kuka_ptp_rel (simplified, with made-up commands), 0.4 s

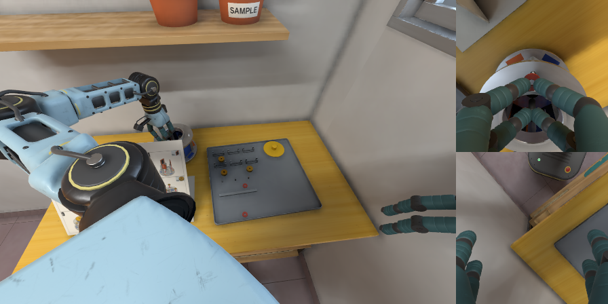R joints -46 147 64 110 -56 80 138, 401 -98 1161, 0 0 -100, -29 96 0, 112, tips 19 -66 131, 19 66 131, -19 66 131, -19 -66 131. L joints 91 118 -104 99 -92 76 92, 238 612 958, 0 -1 -100, -36 93 -1, 2, tips 19 9 131, 19 -9 131, -19 -6 130, -19 6 130. Torso joints 773. Base. Head 49 50. Camera 102 61 1469, 42 49 -77, 76 -65 0

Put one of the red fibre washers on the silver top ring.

R: PTP_REL {A1 0.04, A2 -0.01, A3 0.03, A4 0.07, A5 0.01, A6 0.00, A7 0.06}
L: PTP_REL {A1 0.02, A2 0.17, A3 -0.24, A4 0.10, A5 -0.16, A6 -0.42, A7 -0.28}
L: GRIP(0.0)
